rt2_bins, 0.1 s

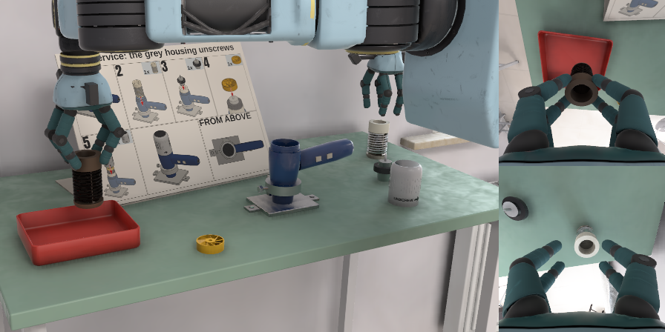R 601 -330 125, 0 0 -100, 96 -27 0, 55, tips 18 -36 130, 19 36 130, -19 35 131, -19 -35 131. L 511 409 145, -1 -1 -100, 0 -100 1, 27, tips 19 21 130, 19 -22 131, -19 -23 131, -19 22 131. Base. Camera -477 777 477, 78 -54 -32, -56 -83 3

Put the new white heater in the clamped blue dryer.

0 128 128 128 128 128 128 129 128 128 128 128 128 128 128 128 128 128 128 128 128 130 127 128 128 128 227 128 128 128 128 128 128 128 128 128 128 128 128 128 128 128
